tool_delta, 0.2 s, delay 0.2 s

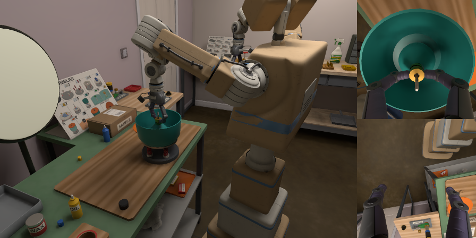R 323 339 1288, 0 100 0, -62 0 -79, 126, tips 0 -74 146, 0 74 147. L -96 459 901, 0 100 0, -60 0 80, 24, tips 0 21 130, 0 -19 130. Base. Camera 1495, -1 45 90, 100 1 0

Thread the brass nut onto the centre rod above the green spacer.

R500500500 L500500500500500599485t500494498i500510496 B500500500
